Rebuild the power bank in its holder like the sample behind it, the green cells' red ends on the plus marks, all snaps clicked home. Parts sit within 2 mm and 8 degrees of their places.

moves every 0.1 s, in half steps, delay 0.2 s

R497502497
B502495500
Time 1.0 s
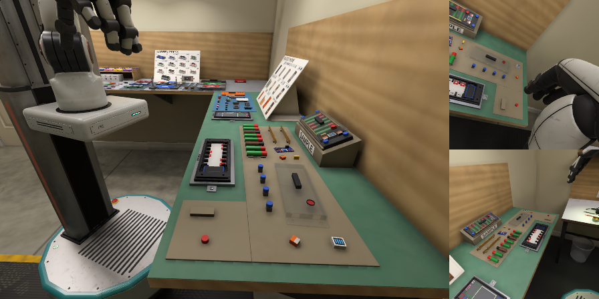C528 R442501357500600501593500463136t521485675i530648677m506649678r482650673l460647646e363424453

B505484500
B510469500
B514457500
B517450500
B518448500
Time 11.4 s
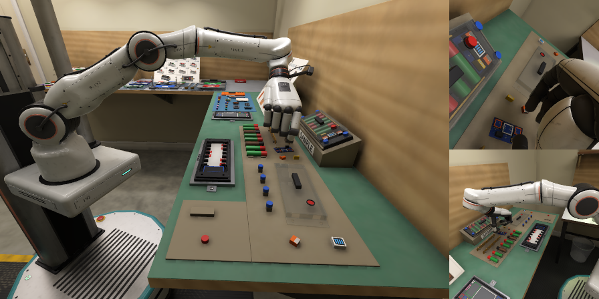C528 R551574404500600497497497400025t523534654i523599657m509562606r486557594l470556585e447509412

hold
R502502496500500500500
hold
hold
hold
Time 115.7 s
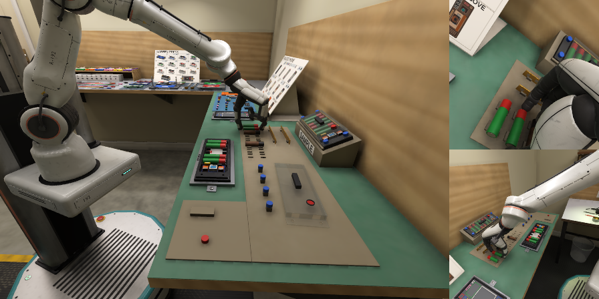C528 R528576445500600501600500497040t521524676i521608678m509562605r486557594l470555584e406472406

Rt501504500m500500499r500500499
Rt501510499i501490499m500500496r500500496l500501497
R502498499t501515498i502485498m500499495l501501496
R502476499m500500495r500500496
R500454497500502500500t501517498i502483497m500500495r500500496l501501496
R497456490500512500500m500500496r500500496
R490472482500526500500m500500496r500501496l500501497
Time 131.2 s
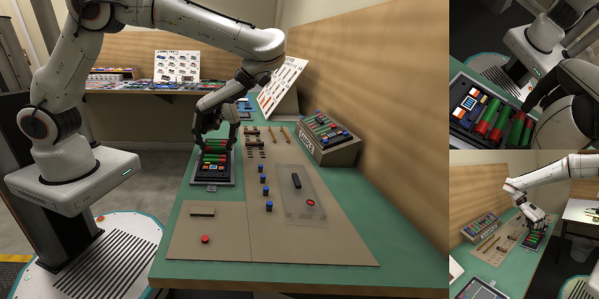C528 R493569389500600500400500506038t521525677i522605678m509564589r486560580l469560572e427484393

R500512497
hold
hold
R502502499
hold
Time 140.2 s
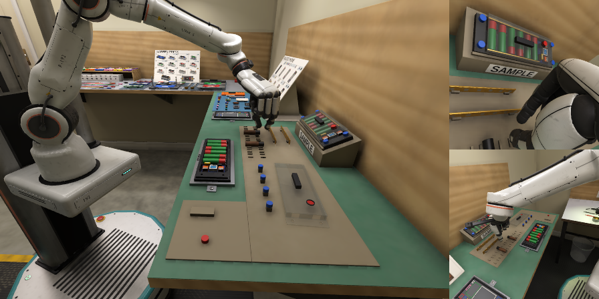C528 R538567428505600494584493446001t522550676i522583678m509562605r486557594l470556584e412475408

R529500513503452495500
R525502508505460496500
R518508506505470496500
R515514503503478497500
R508512501503490497500
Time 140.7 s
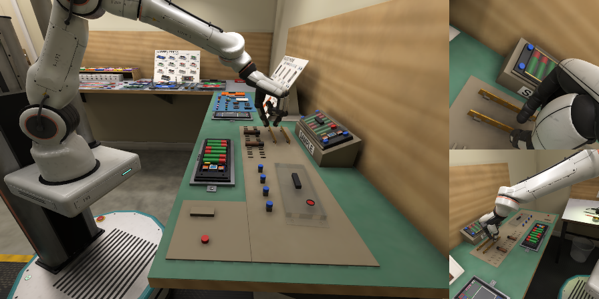C528 R546567433509600498599491489002t522550676i523583678m509562605r486557594l470556584e413475404

hold
hold
R502502496503500500500
hold
hold
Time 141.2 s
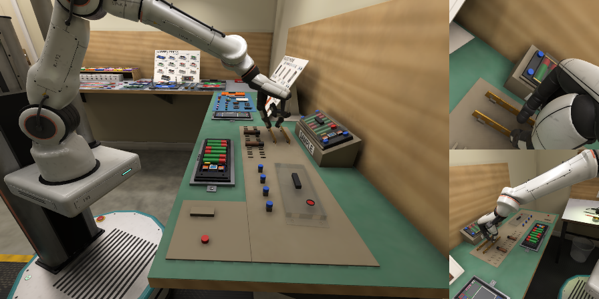C528 R547569434510599500599490496002t522550676i523583678m509562605r486557594l470556584e413475404

hold
hold
hold
R499504498
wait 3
R502516499
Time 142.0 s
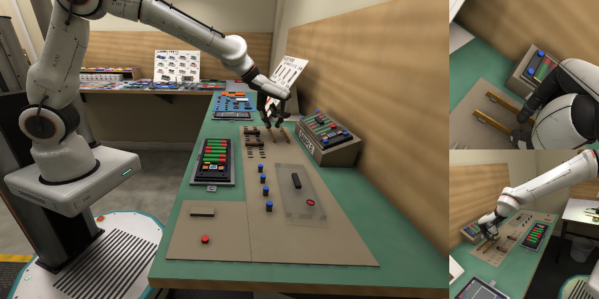C528 R547569434510600501599490496002t522550676i523583678m509562605r486557594l470556584e413475404

R503532497498500501500
R502538499
R502530499
R500516497
hold
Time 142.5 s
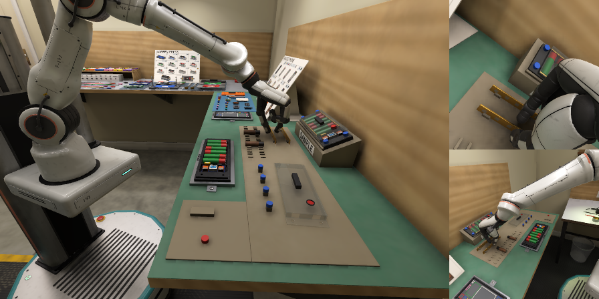C528 R547575434509600500600491497002t522550676i523583678m509562605r486557594l470556584e415476404

hold
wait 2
Rt500504500i500496500
hold
Rt500504500i501495500
Rt500504500i501495500
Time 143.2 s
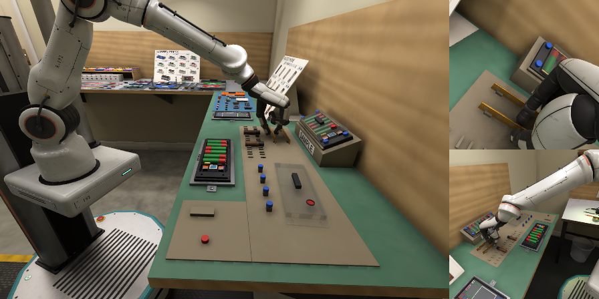C528 R547576434509600500599491496000t522551676i523582678m509562605r486557594l470556584e415477405

hold
Rt499504500i500495500
R502498499t500501499i500498499
R502490499t500504499i500495498m500500497r500500497l500500498
R502474496t501504498i501496498m500499495r500500496l501500496
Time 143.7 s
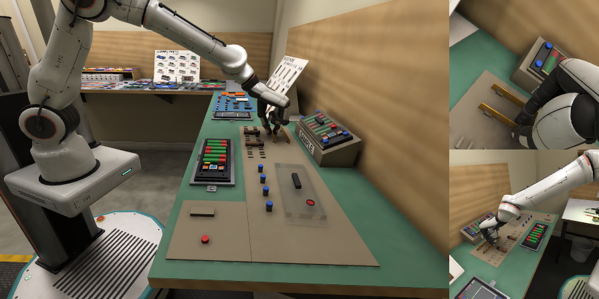C528 R547576434509600500599491496000t521555677i523576679m509562605r486557594l470556584e415477405

R502456496t501505499i501495499r500500496
R485454482m500500495r500500496l501501496
R458472457m500500495r500500496l501501497
R435490435r500501496l500501497
R428500427m500501497l500501498
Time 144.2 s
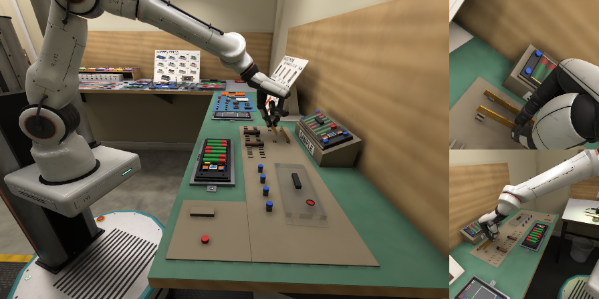C528 R543566430510600500599490497000t522556677i523576679m509562598r486557587l470556579e408473402

R426504424
R427504425m500501498r499502498l500501499
R428504427
R428504427
R427504425
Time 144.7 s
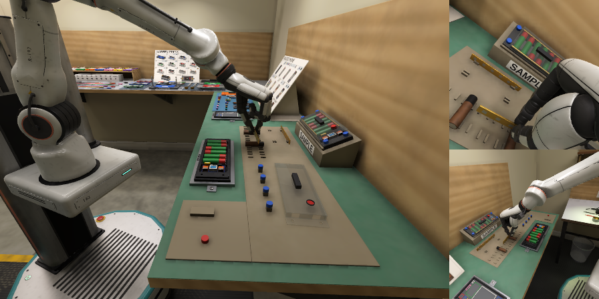C528 R525566412511599500599489496000t522556677i523576679m509563595r486559584l469558576e392467396

R426504427
R435506435
R451508447
R469510463
R487508482
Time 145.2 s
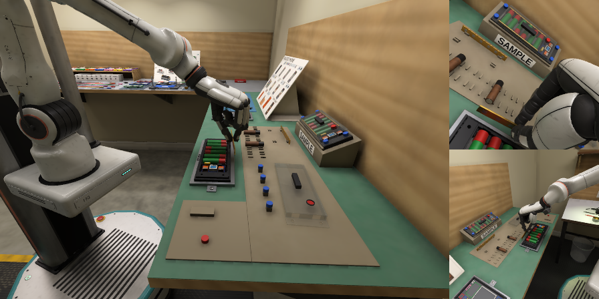C528 R506566395511599500599489496000t522556677i523576679m509563594r486559584l469558576e373465394

R499504493
hold
hold
hold
hold
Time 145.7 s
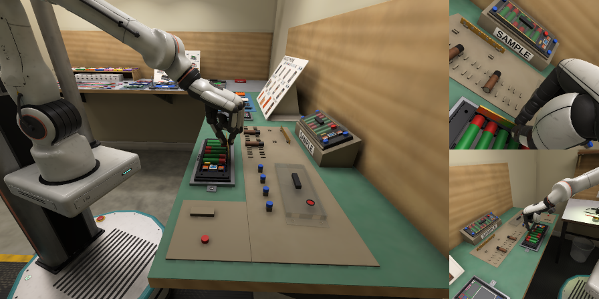C528 R503567392510600500599490497000t522556677i523576679m509563594r486559584l469558576e370465394

R502502493
hold
hold
hold
R500506497496508498500
R499508498493514495500
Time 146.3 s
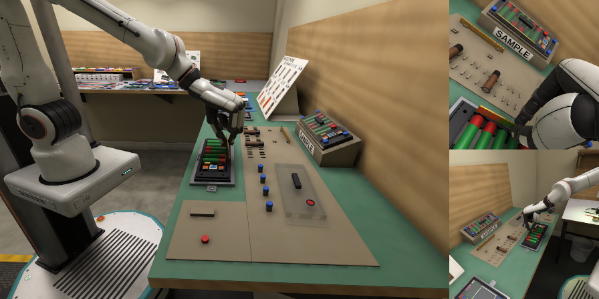C528 R503567392509600500599491497000t522556677i523576679m509563594r486559584l469558576e370465394

R501506502491512495500
R500506503489508499500
R501506502487504500500
R499508498492500499500
R500510497
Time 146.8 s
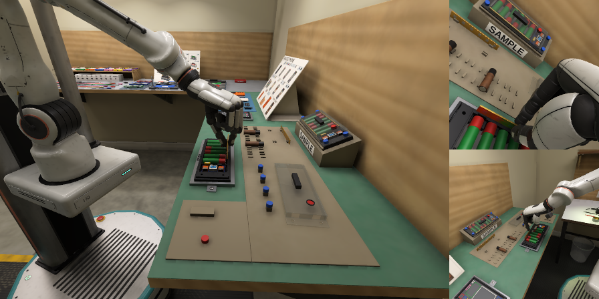C528 R503568392512599492599488489000t522556677i523576679m509563594r486559584l469558576e369465394

R500512497
R500512497
hold
R500504497
hold
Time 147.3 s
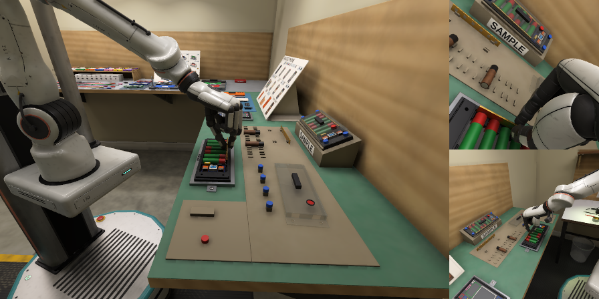C528 R502570392512599488599487489000t522556677i524576679m509563594r486559584l469558576e370465394

hold
Rt500504499i500497499
Rt500501500i500499500
Rt500499500i500501500
Rt500498500i500501500
Rt500498500i500502500
Rt500497500i500503500
